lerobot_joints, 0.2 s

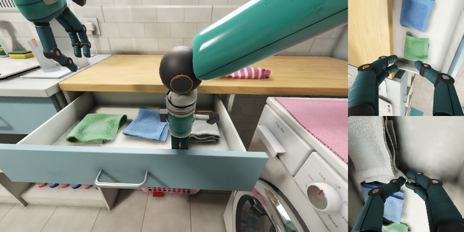R joints 88 25 -102 81 65 -58 -90, 511 -17 773, 33 -2 -95, -94 5 -33, 0, tips 0 -9 145, 12 8 147, -12 5 145. L joints 118 61 -120 97 -82 46 -127, 564 229 989, 36 -2 -93, -93 4 -36, 36, tips 0 27 146, 12 -26 146, -12 -26 146. Torso joints 486. Base. Head 0 33. Camera 197 0 1063, 84 0 -54, 0 -100 0
{"right_j1.pos": 88.3, "right_j2.pos": 24.6, "right_j3.pos": -101.6, "right_j4.pos": 81.2, "right_j5.pos": 65.4, "right_j6.pos": -58.1, "right_j7.pos": -89.7, "right_grip.pos": 0, "right_thumb_x.pos": 0.0, "right_thumb_y.pos": -8.8, "right_thumb_z.pos": 144.9, "right_index_x.pos": 11.5, "right_index_y.pos": 8.3, "right_index_z.pos": 146.8, "right_middle_x.pos": -11.5, "right_middle_y.pos": 5.4, "right_middle_z.pos": 145.4, "left_j1.pos": 118.2, "left_j2.pos": 61.4, "left_j3.pos": -120.3, "left_j4.pos": 97.0, "left_j5.pos": -82.3, "left_j6.pos": 46.5, "left_j7.pos": -127.3, "left_grip.pos": 29, "left_thumb_x.pos": 0.0, "left_thumb_y.pos": 27.5, "left_thumb_z.pos": 145.7, "left_index_x.pos": 11.5, "left_index_y.pos": -25.7, "left_index_z.pos": 146.2, "left_middle_x.pos": -11.5, "left_middle_y.pos": -25.7, "left_middle_z.pos": 146.3, "t1.pos": 486.1, "forward.pos": 0.0, "left.pos": 0.0, "turn_left.pos": 0.0, "pan.pos": 0.0, "tilt.pos": 33.0}

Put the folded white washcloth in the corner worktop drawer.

{"right_j1.pos": 87.9, "right_j2.pos": 24.8, "right_j3.pos": -99.7, "right_j4.pos": 78.6, "right_j5.pos": 72.6, "right_j6.pos": -58.7, "right_j7.pos": -96.5, "right_grip.pos": 21, "right_thumb_x.pos": 0.0, "right_thumb_y.pos": -22.8, "right_thumb_z.pos": 144.9, "right_index_x.pos": 11.5, "right_index_y.pos": 22.3, "right_index_z.pos": 145.8, "right_middle_x.pos": -11.5, "right_middle_y.pos": 21.4, "right_middle_z.pos": 146.4, "left_j1.pos": 118.2, "left_j2.pos": 61.4, "left_j3.pos": -120.3, "left_j4.pos": 97.0, "left_j5.pos": -82.3, "left_j6.pos": 46.5, "left_j7.pos": -127.3, "left_grip.pos": 29, "left_thumb_x.pos": 0.0, "left_thumb_y.pos": 27.7, "left_thumb_z.pos": 145.7, "left_index_x.pos": 11.5, "left_index_y.pos": -26.0, "left_index_z.pos": 146.3, "left_middle_x.pos": -11.5, "left_middle_y.pos": -26.1, "left_middle_z.pos": 146.3, "t1.pos": 486.1, "forward.pos": -0.1, "left.pos": 0.0, "turn_left.pos": 0.0, "pan.pos": 0.0, "tilt.pos": 33.0}
